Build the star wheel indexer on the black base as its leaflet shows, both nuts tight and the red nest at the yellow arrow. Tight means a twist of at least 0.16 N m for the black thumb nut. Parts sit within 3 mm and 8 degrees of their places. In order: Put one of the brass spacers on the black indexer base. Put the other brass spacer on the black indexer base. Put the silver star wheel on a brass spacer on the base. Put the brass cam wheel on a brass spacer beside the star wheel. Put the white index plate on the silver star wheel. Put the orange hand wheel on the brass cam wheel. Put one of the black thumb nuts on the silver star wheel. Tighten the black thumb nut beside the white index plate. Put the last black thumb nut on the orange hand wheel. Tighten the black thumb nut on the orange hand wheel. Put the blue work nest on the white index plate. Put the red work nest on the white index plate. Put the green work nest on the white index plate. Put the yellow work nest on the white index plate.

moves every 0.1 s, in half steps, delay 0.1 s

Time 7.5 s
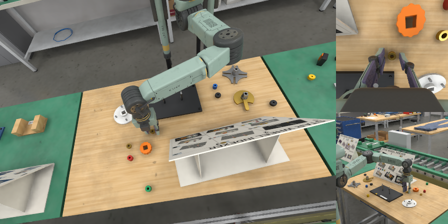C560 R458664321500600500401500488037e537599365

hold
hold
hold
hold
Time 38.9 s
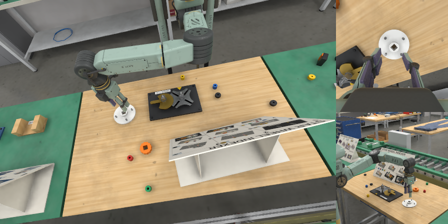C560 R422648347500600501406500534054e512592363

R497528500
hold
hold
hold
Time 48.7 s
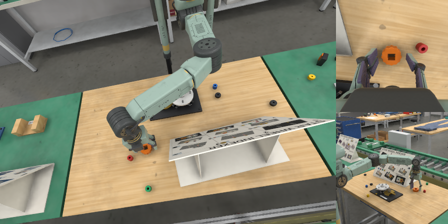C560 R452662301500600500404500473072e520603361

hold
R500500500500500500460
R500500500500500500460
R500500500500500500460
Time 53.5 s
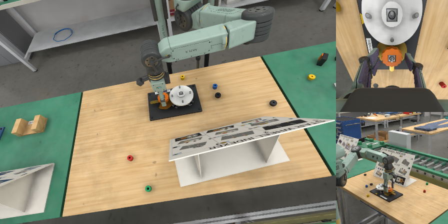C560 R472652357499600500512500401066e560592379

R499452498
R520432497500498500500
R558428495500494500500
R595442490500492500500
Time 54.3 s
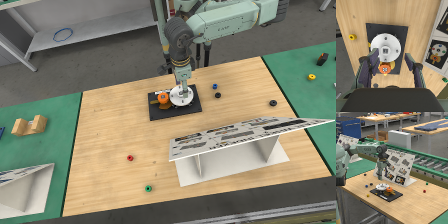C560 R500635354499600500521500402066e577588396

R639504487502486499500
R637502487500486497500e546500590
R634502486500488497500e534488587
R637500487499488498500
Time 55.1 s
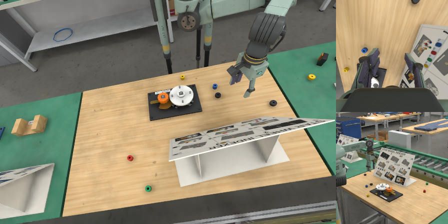C560 R554636349498600500537501407066e594594428

R632518487499488498500
R628536488499488498500
R618558488500490497500
R590568491500492497500
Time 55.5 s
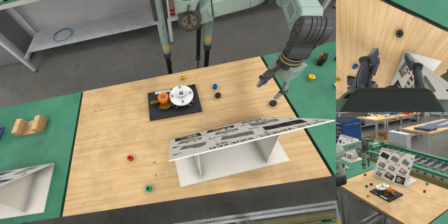C560 R584641347499600500546501411066e596594435

R552570494
R519552496499498498500
R503526498
hold
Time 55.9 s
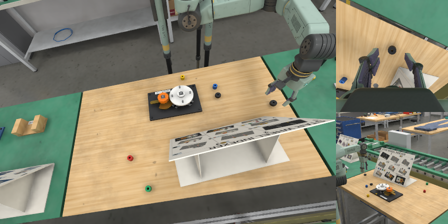C560 R594653346499600500549501413066e598601436

hold
R499524498499500498482
R500546500
R498550501
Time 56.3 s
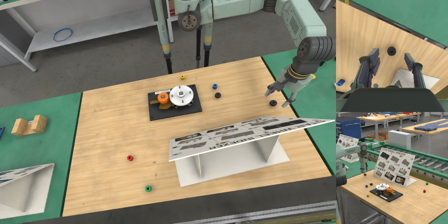C560 R594656346500600500549500413062e598602436

R500536500
R500520500
hold
hold
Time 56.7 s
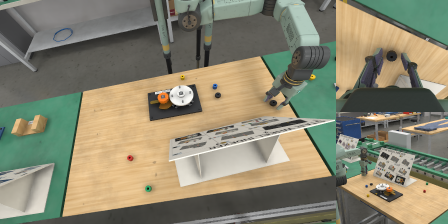C560 R594663346500600500549500413048e599606436

hold
R500500500502500499460
R500500500502500499460
R500500500500500500460
R500500500500500500460
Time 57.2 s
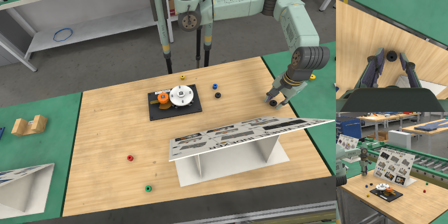C560 R594663346500600500549500413036e599606436

hold
hold
hold
hold
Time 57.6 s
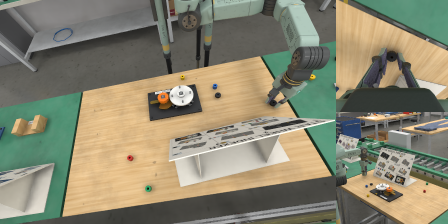C560 R594663346500600500549500413026e599606436

hold
hold
R497484500
R496454501500498500500
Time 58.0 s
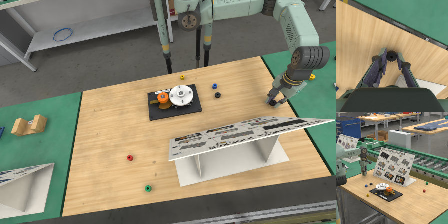C560 R594663346500600500549500413025e599606436

R475426503500494500500
R443408507500488500500
R409416512500482500500
R385434515500476500500
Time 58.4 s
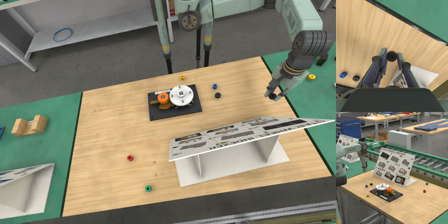C560 R586647347501600500554499416025e597599436

R371460517501472502500
R367476518501470502500
R367488518501470502500
R363494519501470502500
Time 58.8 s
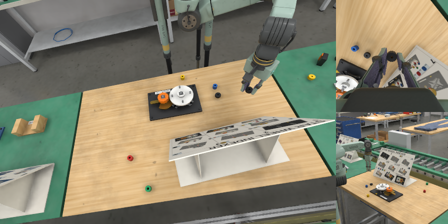C560 R560639350502600500570499428025e594590434

R360498519501470502500
R361500517500472503500e479494438
R360502519500470503500e477502428
R364504518500470503500e470512415
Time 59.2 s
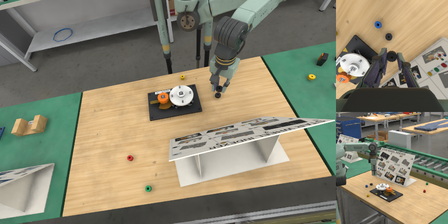C560 R534638354502600500582499443025e590584424

R363502519501470502500e458502409
R364502518501472502500e451508402
R385506515500476503500e450506415
R412516512500482503500e458502439
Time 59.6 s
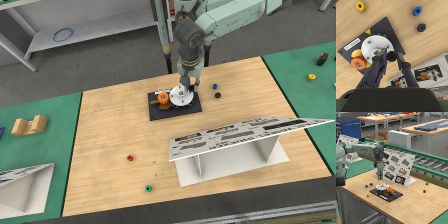C560 R506639358501600500592499461025e581584405

R449516508500488503500e470498465
R480508503
hold
R500502500500500500500
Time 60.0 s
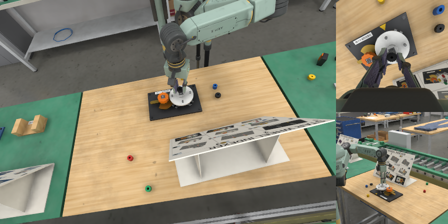C560 R493641359500600500595500470025e575584396

hold
R500500500
R503502500
R504506502
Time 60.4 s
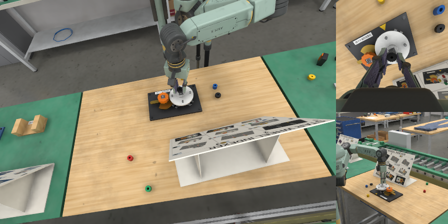C560 R493642359501600500595500470025e575584396

R504510502
R501512502
R500512500
R500514500
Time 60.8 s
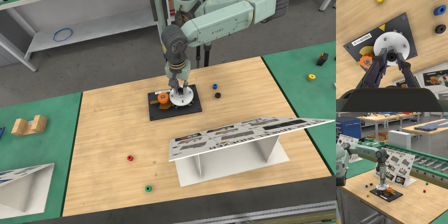C560 R494643360501600500595500470025e576585397

R500510500
hold
hold
R500502500500526500500
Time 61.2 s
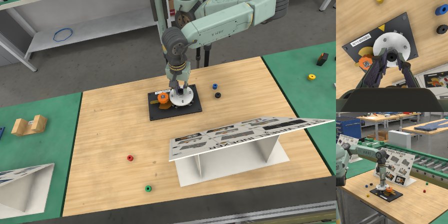C560 R494645360500600500595500470025e576586396

R500502500500556500500
R500502500500586500500
R500502500500606500500
R500502500500616500500
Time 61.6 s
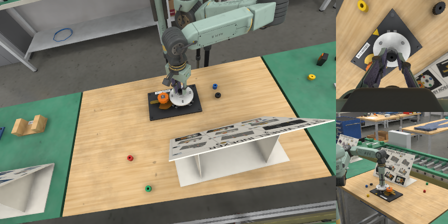C560 R494645360500600500579500439025e577590395

R500502500500616500500
R502502499500618500500e500522493
R502502499500618500500e500510497
R502502499500618500500e499504498
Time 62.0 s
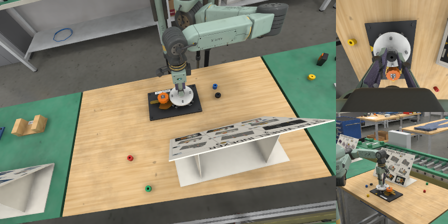C560 R494645360500600500497500400025e577598392

R502502499500618500500e500502500
R502502499500616500500e498508497
R502502499502618499500e500496500
R502502499502620499500
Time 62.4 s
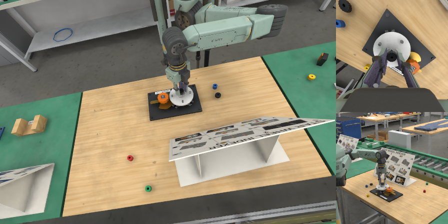C560 R493645360500600500431500428025e577599392

R502502499500618500500e500494503
R502502499500618500500e498496501
R502502499499618498500e498494501
R502502499499618498500e499502498
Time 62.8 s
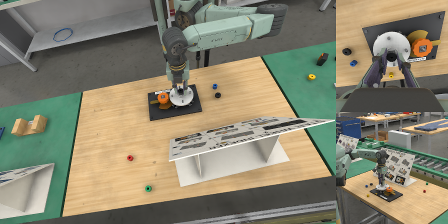C560 R493645360500600500401500515025e577598392

R502502499500616500500
R502502499500598500500
R502502499500574500500
R502502499500542500500
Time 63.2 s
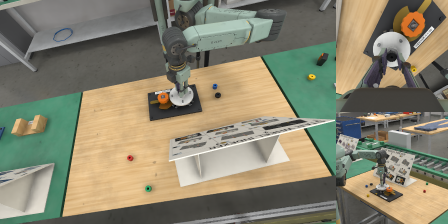C560 R493645360500600500438500579025e577602391

hold
hold
hold
R500500500
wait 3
R502500499500474500510
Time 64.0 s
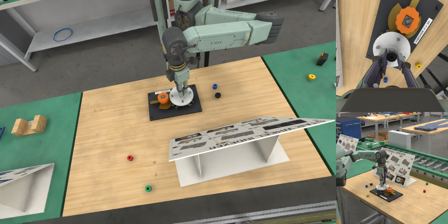C560 R493645360500600500448500586025e576604390

R500502497500442500509
R502502499500410500500
R500500500500390500500
R500498500500380500500
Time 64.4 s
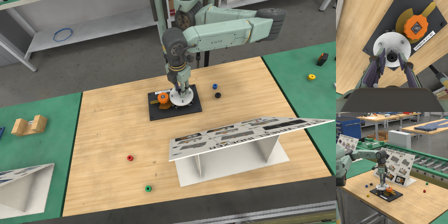C560 R494646360500600500427500568034e577600391

R500500500500378500500
R502500499497378500500
R500500500498378501500
R500498500498376501500e498474511
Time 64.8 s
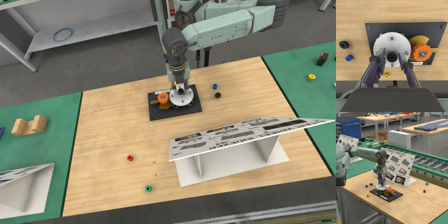C560 R494646360501600500403501478034e576591395

R500500500500374500500e498488504
R500500500500376500500e502504499
R500500500500378500500e498496501
R500500500500378500500e501498502
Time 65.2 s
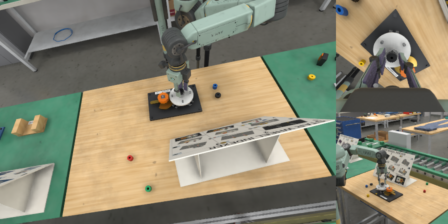C560 R494646360501600500457500410034e576587396

R502500499500378500500e502506499
R500500500498378501500e501502502
R500500500498376501500e498498501
R501500502500376500500e500494503
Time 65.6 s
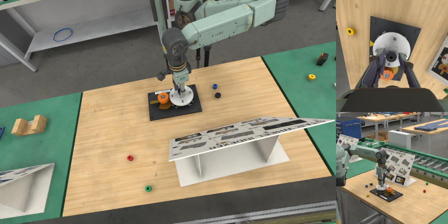C560 R494646360500600500543500410034e576587396

R500500500500376500500e500506497
R500500500500378500500e499502498
R500500500500378500500e498504497
R500500500499378498500e498492501
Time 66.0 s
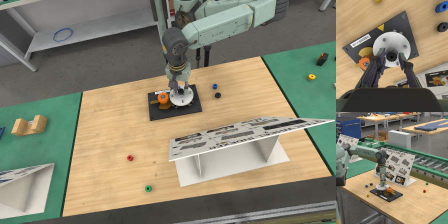C560 R494646360500600500598500478034e576587396

R500500500499376498500e500498500
R500500500500374500500e500502500
R500500500498376501500e499504498
R500500500500378500500
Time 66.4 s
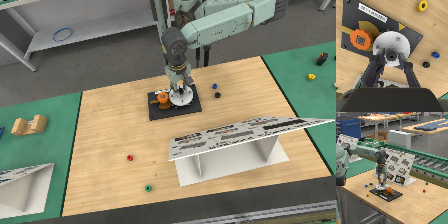C560 R494646360501600500585499553034e576587396

R498500501500378500500e497488502
R500500500500398500500e500500500
R500500500500424500500
R500500500500458500500
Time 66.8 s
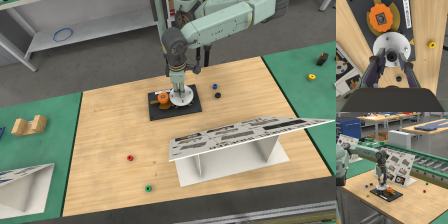C560 R494646360501600500507500600034e576585397

R500498500500484500500
R500500500
hold
R498500501500506500487
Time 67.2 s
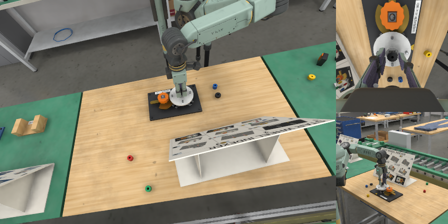C560 R494645360501600500488500599034e575583398

R500500500500528500500
R500500500500556500500
R500500500500586500500e505540484
R502500499500610500500
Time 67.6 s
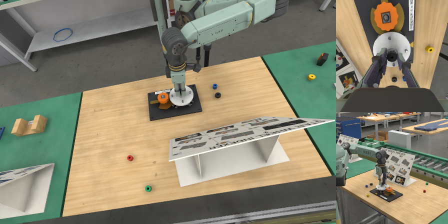C560 R494645360501600500508500600026e576585397

R502500499500620500500
R502500499500624500500
R502500499500624500500
R502500499500622500500e501518494
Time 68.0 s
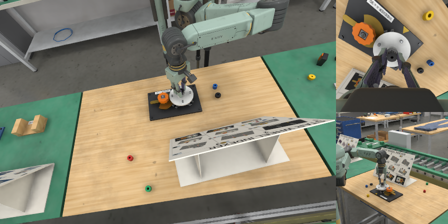C560 R494645360501600500580500560025e577595393

R502500499500624500500
R502502499500622500500e501500502
R502502499502624499500
R502502499502622499500e500490503
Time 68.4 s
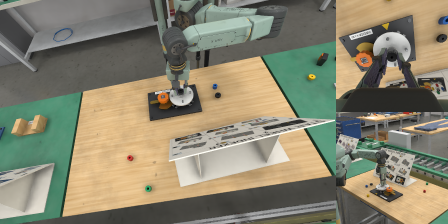C560 R494646360500600500597500476025e577599392

R502502499502624499500e500498500
R502502499500624500500e502496503
R502502499500624500500e500502500
R502502499500622500500e500494503
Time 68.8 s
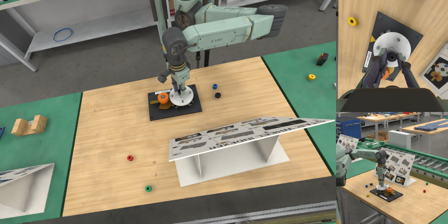C560 R494646360500600500542500409025e577599392

R502502499502624499500e500498500
R500502497500624500500e498504497
R500502497500624500500e499500498
R500502497500624500500
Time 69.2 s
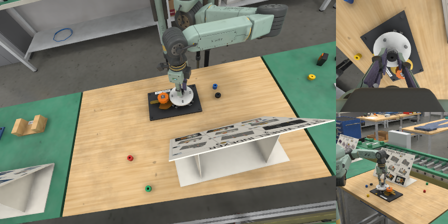C560 R494646360500600500456500410025e577599392

R500502497499624498500e501496502
R500502497499626498500e496498498
R500502497500622500500e497488502
R500502497500622500500
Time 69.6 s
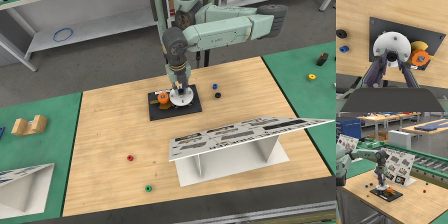C560 R494646360500600500402500479025e577599392

R500502497500622500500e498494501
R500502497500620500500e497496500
R500502497500600500500
R500502497500578500500
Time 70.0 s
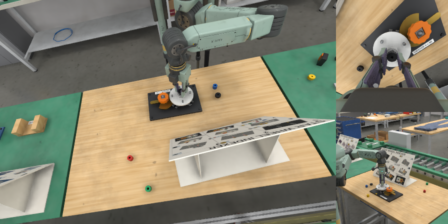C560 R494646360500600500421500561025e577599392

R500502497500544500500
hold
hold
hold
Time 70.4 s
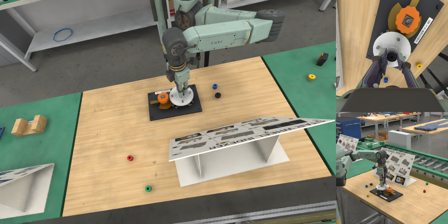C560 R494646360500600500449500586025e577602390

R500500500500500500500
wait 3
R502500499500472500510
R500502497499442498508
R500502497497410500500
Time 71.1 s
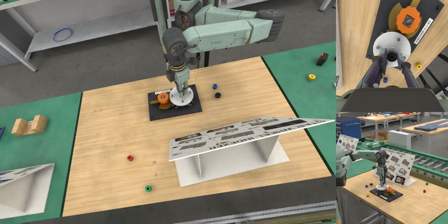C560 R494646360500600500443500582026e577601391

R500500500498390501500
R500498500500380500500
R500500500500378500500
R500500500498378501500e497448522
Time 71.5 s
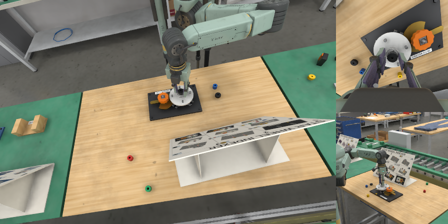C560 R494646360501600500402501522034e577594393

R501500502498376501500e499468516
R500500500500378500500e500484507
R500500500501376502500e502506499
R500500500498376501500e500496503
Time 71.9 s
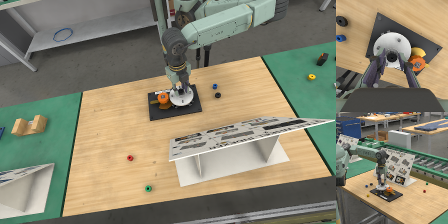C560 R494646360501600500421500438034e576587396

R500500500498374501500e500502500
R500500500500374500500e498496501
R500500500500378500500e500506497
R500500500500376500500e500506497
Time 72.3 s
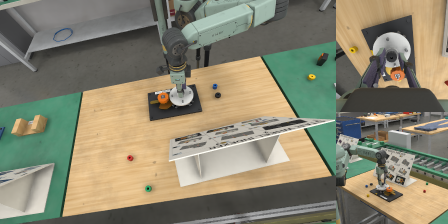C560 R494646360500600500488500401034e576587396

R500500500500378500500e502504499
R500500500500376500500e501498502
R501500502499378498500e502496503
R501500502499378498500e502504499
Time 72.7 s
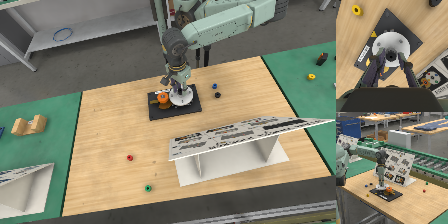C560 R494646360500600500578500438034e576587396

R500500500500376500500e498496501
R500500500498376501500e500502500
R500500500500376500500e500494503
R500500500500376500500e500506497
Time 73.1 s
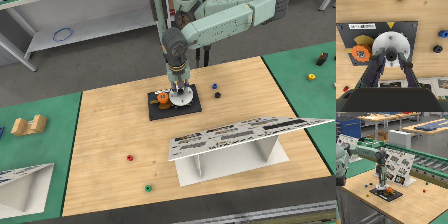C560 R494646360500600500599500510034e576587396

R500500500500374500500e498494501
R498500501500376500500e503502500
R500500500500378500500e498488504
R499500498500400500500
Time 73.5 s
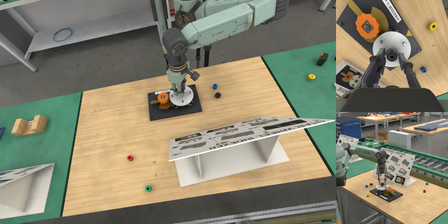C560 R494646360500600500544500590034e576586396

R500500500499422498500
R500500500500458500500
hold
R500500500500498500500
